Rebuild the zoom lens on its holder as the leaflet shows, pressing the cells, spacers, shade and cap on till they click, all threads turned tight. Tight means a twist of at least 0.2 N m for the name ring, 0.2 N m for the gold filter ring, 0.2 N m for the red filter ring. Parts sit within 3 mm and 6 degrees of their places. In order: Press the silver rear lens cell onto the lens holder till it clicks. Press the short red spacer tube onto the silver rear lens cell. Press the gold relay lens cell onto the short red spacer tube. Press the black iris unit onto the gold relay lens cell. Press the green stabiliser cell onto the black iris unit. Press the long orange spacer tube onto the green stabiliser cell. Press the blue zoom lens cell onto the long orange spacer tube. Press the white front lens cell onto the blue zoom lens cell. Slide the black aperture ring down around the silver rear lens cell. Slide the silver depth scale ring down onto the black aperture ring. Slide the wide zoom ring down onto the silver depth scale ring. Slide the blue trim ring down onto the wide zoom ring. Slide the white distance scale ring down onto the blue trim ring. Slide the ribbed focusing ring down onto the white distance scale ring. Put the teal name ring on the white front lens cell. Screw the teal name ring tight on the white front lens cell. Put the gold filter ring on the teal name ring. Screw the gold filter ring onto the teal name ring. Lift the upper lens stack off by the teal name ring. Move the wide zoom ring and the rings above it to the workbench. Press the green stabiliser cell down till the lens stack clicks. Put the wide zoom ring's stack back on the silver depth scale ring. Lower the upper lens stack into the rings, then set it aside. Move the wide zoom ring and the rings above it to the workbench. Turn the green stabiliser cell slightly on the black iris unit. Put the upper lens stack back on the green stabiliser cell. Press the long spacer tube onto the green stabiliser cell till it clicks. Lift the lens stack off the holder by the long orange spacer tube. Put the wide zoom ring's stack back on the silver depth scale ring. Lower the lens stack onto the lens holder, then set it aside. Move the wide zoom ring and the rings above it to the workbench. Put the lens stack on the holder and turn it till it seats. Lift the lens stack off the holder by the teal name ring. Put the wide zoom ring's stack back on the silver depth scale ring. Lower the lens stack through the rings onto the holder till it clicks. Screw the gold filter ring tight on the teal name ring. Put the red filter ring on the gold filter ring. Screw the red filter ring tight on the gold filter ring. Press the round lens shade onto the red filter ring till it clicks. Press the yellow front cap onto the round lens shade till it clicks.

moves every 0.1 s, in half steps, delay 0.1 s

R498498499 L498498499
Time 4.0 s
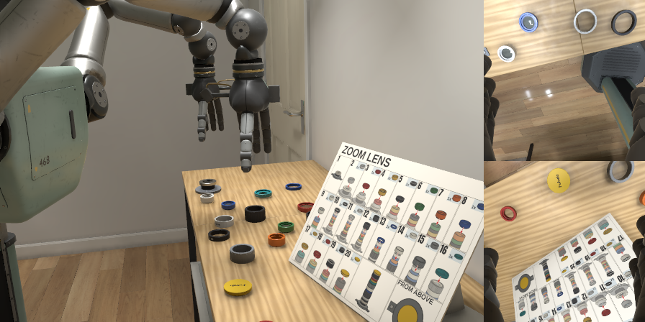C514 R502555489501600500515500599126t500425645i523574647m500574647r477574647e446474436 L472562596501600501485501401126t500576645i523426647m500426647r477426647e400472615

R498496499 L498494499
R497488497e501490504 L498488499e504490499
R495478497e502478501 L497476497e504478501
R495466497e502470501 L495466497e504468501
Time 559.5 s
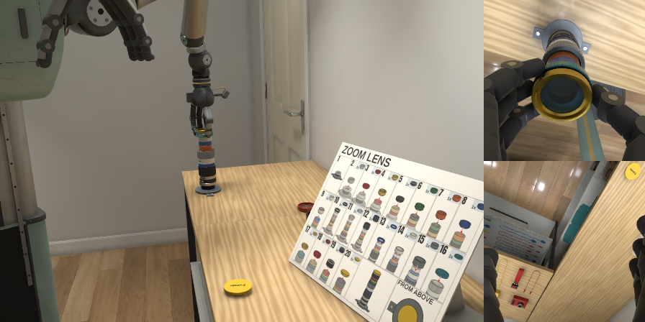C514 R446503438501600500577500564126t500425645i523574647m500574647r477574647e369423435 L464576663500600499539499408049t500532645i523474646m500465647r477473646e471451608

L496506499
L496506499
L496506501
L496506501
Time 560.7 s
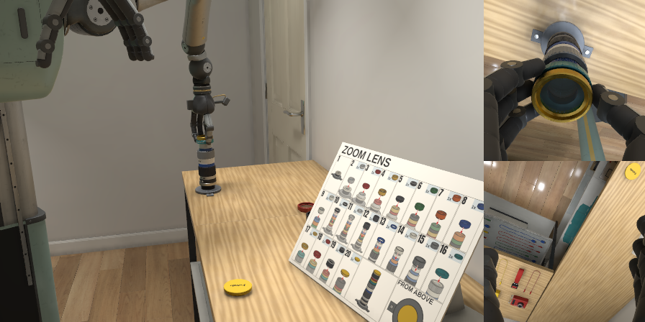C514 R446503438501600500577500564126t500425645i523574647m500574647r477574647e369423435 L464582663500600500539500408049t500532645i523474646m500465647r477473646e472456610

hold
hold
hold
hold
L498494499
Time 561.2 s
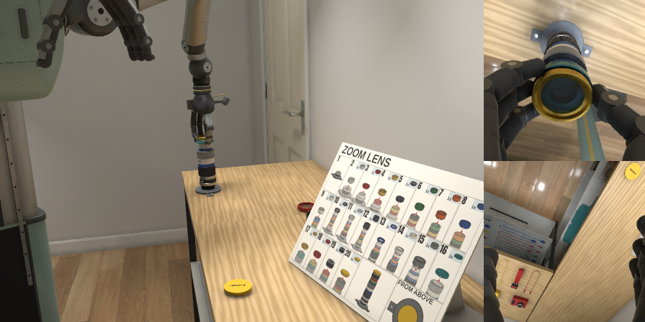C514 R446503438500600500577500564126t500425645i523574647m500574647r477574647e369423435 L464582663500600499539499408049t500532645i523474646m500465647r477473646e472455610

L498492499502498501500
hold
hold
L496496499
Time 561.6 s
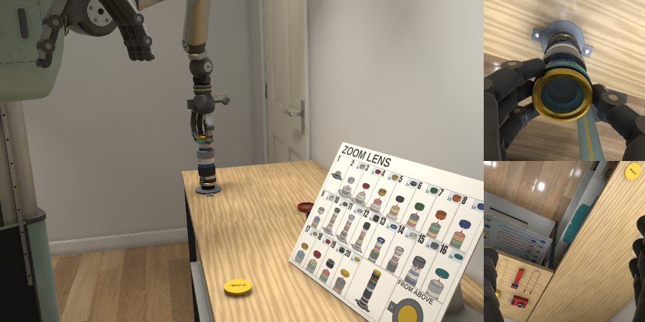C514 R446503438500600500577500564126t500425645i523574647m500574647r477574647e369423435 L464581662500600500540500408049t500532645i523474646m500465647r477473646e472454609

hold
hold
L498496499
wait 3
L496500501
L496504501
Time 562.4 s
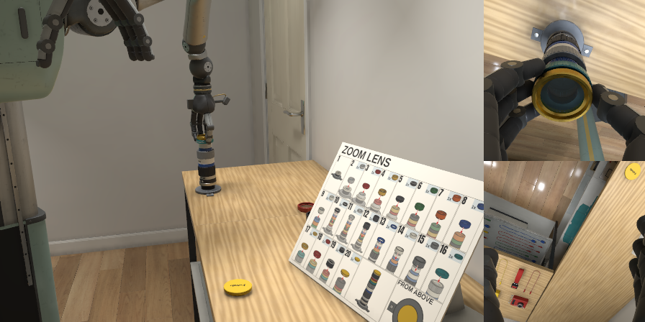C514 R446503438501600500577500564126t500425645i523574647m500574647r477574647e369423435 L464581662500600500540501408049t500532645i523474646m500465647r477473646e472454609

L496504499
L496496499
hold
L498496500
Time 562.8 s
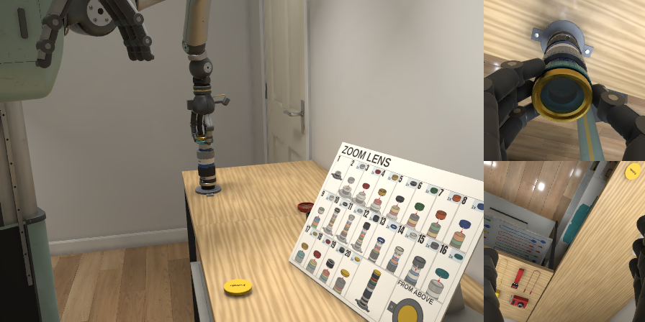C514 R446503438501600500577500564126t500425645i523574647m500574647r477574647e369423435 L464582662500600500540501408049t500532645i523474646m500465647r477473646e472455609

hold
hold
hold
L496494499
L496492501500502498500
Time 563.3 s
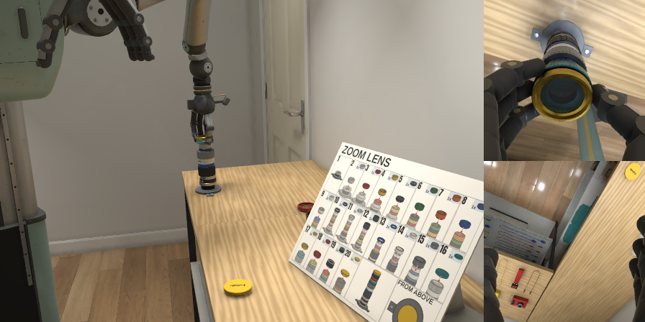C514 R446503438501600500577500564126t500425645i523574647m500574647r477574647e369423435 L464582662500600500540501408049t500532645i523474646m500465647r477473646e472455609

L499492502
L499494504
L499496504
hold
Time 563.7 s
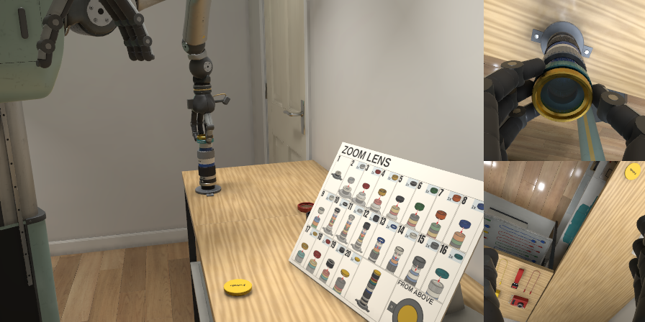C514 R446503438501600500577500564126t500425645i523574647m500574647r477574647e369423435 L464581663500600500539500408049t500532645i523474646m500465647r477473646e472455609

hold
hold
L496500499
L496504499
L498506500
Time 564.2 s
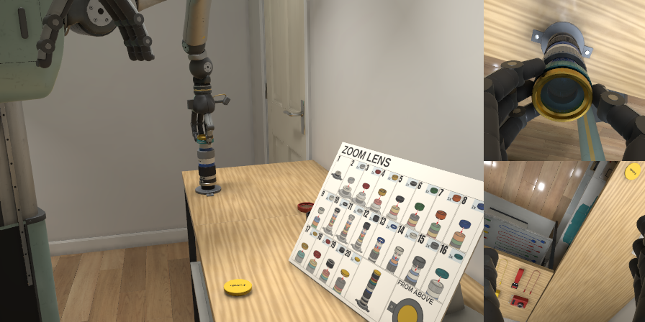C514 R446503438501600500577500564126t500425645i523574647m500574647r477574647e369423435 L464582663500600500539500408049t500532645i523474646m500465647r477473646e472455609

L498506500
L496504501
L496504499
L496506499
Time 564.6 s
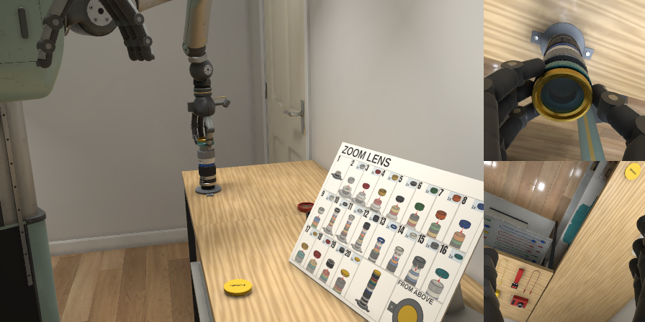C514 R446503438500600500577500564126t500425645i523574647m500574647r477574647e369423435 L464584663500600500539500408049t500532645i523474646m500465647r477473646e472457610

L498506499
L498506500
L496504501
hold
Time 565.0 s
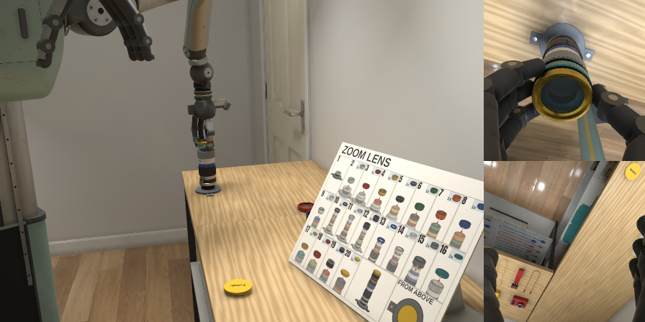C514 R446503438500600500577500564126t500425645i523574647m500574647r477574647e369423435 L464586663500600500539500408049t500532645i523474646m500465647r477473646e472459611

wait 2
L498498500
L498502500
L497500503
L497498503
